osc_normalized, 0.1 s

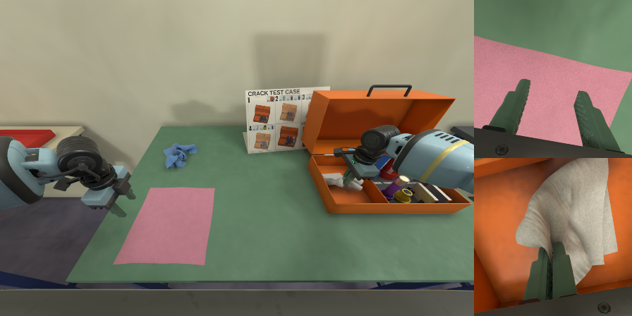R 532 -424 56, 2 1 -100, 100 1 2, 3. L 399 344 104, 0 0 -100, 100 -1 0, 49. Base. Head 0 44. Camera 148 0 550, 72 0 -70, 0 -100 0

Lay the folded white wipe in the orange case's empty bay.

[-0.038, 0.004, -0.041, 0.000, 0.000, 0.000, 0.98, 0.000, 0.000, 0.000, 0.000, 0.000, 0.000, 0.10, 0.000, 0.000, 0.000, 0.000, 0.000]
